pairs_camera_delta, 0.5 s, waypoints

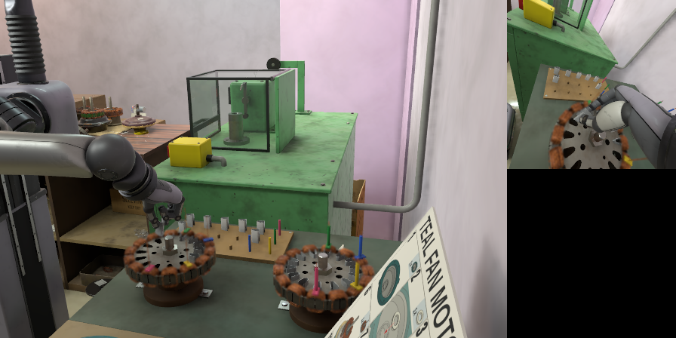R -173 98 808, -17 81 55, 80 -21 56, 0, tips 13 31 105, 14 50 106, 5 36 60, -8 34 53. Base. Camera 449, -3 -95 -31

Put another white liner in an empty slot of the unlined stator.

position x=+0 y=+7 z=+3 rotation rx=+0.0 ry=+0.9 rz=+0.5 thumb thumb_x=+1 thumb_y=+4 thumb_z=-1 index index_x=+0 index_y=-4 index_z=-1 middle middle_x=+0 middle_y=+0 middle_z=+0 ring ring_x=+0 ring_y=+0 ring_z=+0 | base forward=+0 left=+0 turn_left=+0.0
